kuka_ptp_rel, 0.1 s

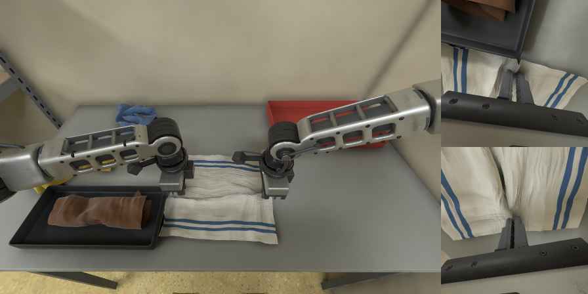R joints 91 32 -122 111 -101 61 -8, 366 -124 14, 0 0 -100, 100 -1 0, 3. L joints 58 35 -81 108 63 -88 -19, 378 109 13, 0 0 -100, 100 0 0, 8. Torso joints 417. Base. Head 0 49. Camera 117 0 488, 66 0 -75, 0 -100 0

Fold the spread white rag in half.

R: PTP_REL {A1 0.64, A2 0.47, A3 0.29, A4 0.46, A5 0.57, A6 0.45, A7 -0.33}
R: GRIP(4.5)
L: PTP_REL {A1 0.43, A2 -0.08, A3 0.33, A4 0.51, A5 0.46, A6 -0.69, A7 0.38}
L: GRIP(5.6)
